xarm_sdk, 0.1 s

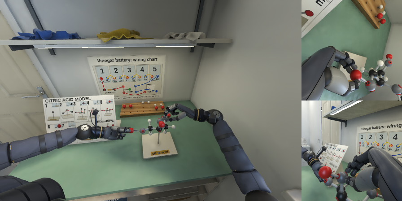R 525 102 229, -41 73 -55, 40 69 61, 4, tips 15 37 125, 23 56 125, 6 57 125, -10 40 66, -22 39 60. L 447 293 130, 29 -96 3, -63 -17 76, 22, tips 15 -27 124, 24 -64 125, 6 -64 125, -10 -42 58, -22 -41 52. Base. Head 22 33. Camera 133 33 591, 78 31 -55, 37 -93 0
right.set_servo_cartesian([524.6, 101.5, 229.2, 132.2, -35.0, -178.1])
right.set_gripper_position(40)
right.move_thumb(15.1, 37.0, 124.6)
right.move_index(23.3, 56.3, 125.5)
right.move_middle(6.2, 56.6, 125.2)
right.move_ring(-9.7, 40.4, 66.3)
right.move_little(-21.7, 38.6, 59.5)
left.set_servo_cartesian([447.1, 292.8, 130.2, 87.5, -40.5, 18.5])
left.set_gripper_position(191)
left.move_thumb(14.9, -27.3, 124.2)
left.move_index(23.6, -64.2, 125.0)
left.move_middle(6.4, -63.5, 125.5)
left.move_ring(-9.9, -42.1, 57.8)
left.move_little(-21.5, -41.3, 52.0)
base.move(0.0, 0.0, 0.0)
head.move(21.9, 33.2)

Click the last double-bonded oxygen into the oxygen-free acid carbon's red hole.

right.set_servo_cartesian([519.6, 109.3, 225.1, 132.2, -35.0, -178.2])
right.set_gripper_position(37)
right.move_thumb(15.2, 37.1, 124.6)
right.move_index(23.1, 56.1, 125.2)
right.move_middle(7.0, 56.6, 125.1)
right.move_ring(-9.7, 40.6, 66.3)
right.move_little(-21.6, 38.5, 59.5)
left.set_servo_cartesian([447.0, 288.5, 131.4, 86.2, -39.5, 19.9])
left.set_gripper_position(56)
left.move_thumb(15.5, -34.4, 122.4)
left.move_index(23.1, -61.7, 124.3)
left.move_middle(6.3, -59.2, 124.0)
left.move_ring(-10.0, -41.9, 58.1)
left.move_little(-21.6, -40.6, 52.5)
head.move(21.8, 33.2)
